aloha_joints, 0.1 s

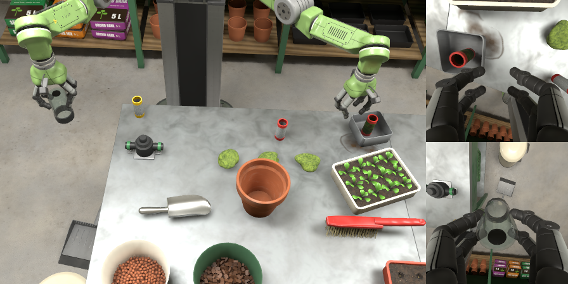R joints 15 24 72 14 124 143 -170, 597 -333 1120, 0 0 -100, 16 -99 0, 39, tips 19 -27 145, 18 28 146, -18 26 146, -18 -25 145. L joints 43 23 54 26 135 127 -156, 484 568 1016, 1 1 -100, 37 -93 -1, 39, tips 18 28 147, 18 -27 147, -18 -27 147, -18 27 147. Torso joints 812. Base. Camera 1457 144 2110, -60 -1 -80, -5 100 2
[0.745, 0.394, 0.937, 0.457, 2.352, 2.219, -2.727, 0.31, 0.018, 0.028, 0.147, 0.018, -0.027, 0.147, -0.018, -0.027, 0.147, -0.018, 0.027, 0.147, 0.258, 0.423, 1.261, 0.247, 2.164, 2.488, -2.967, 0.31, 0.019, -0.027, 0.145, 0.018, 0.028, 0.146, -0.018, 0.026, 0.146, -0.018, -0.025, 0.145, 0.812, 0.000, 0.000, 0.000]

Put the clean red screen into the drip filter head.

[0.665, 0.239, 1.059, 0.522, 2.310, 2.287, -2.691, 0.31, 0.018, 0.027, 0.147, 0.018, -0.027, 0.147, -0.018, -0.027, 0.147, -0.018, 0.027, 0.147, 0.258, 0.420, 1.264, 0.247, 2.164, 2.489, -2.968, 0.19, 0.018, 0.008, 0.128, 0.021, -0.021, 0.117, -0.014, -0.019, 0.121, -0.014, 0.018, 0.123, 0.812, 0.000, 0.000, 0.000]
